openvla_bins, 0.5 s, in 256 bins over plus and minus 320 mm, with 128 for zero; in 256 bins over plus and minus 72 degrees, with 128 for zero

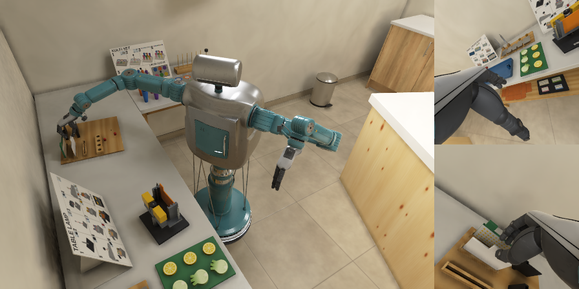R -810 -52 1543, -10 77 63, -94 13 -31, 20, tips 15 30 125, 24 64 126, 6 65 125. L 251 129 1121, -3 75 66, 50 -56 66, 96, tips 15 12 123, 21 -106 124, 4 -106 125. Base. Camera 1129, 3 -75 -66

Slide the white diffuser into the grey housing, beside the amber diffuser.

128 134 134 129 128 128 8 128 131 128 128 124 128 128 125 128 128 128 128 128 128 128 255 128 128 128 128 128 128 128 128 128 128 128 128
